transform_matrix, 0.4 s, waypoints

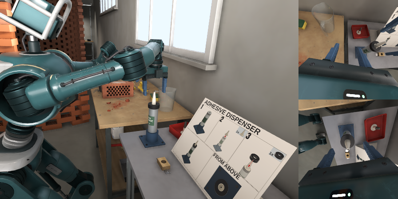R 512 17 271, 5 3 -100, 98 17 5, 90. L 456 180 298, 69 -8 -72, -12 -99 -1, 56. Base. Camera 235 -826 543, 27 90 -33, 96 -27 5
right matrix: -0.172 0.984 0.045 0.512 0.985 0.171 0.035 0.017 0.026 0.050 -0.998 0.271; gripper: 0.090
left matrix: 0.710 -0.123 0.693 0.456 -0.092 -0.992 -0.083 0.180 0.698 -0.005 -0.716 0.298; gripper: 0.056
base: 0.000 0.000 0.000

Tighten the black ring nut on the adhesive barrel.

right matrix: -0.187 0.939 0.289 0.495 0.976 0.143 0.165 -0.007 0.114 0.313 -0.943 0.326
left matrix: 0.710 -0.123 0.693 0.456 -0.092 -0.992 -0.082 0.179 0.698 -0.005 -0.716 0.298
base: -0.001 0.000 0.000
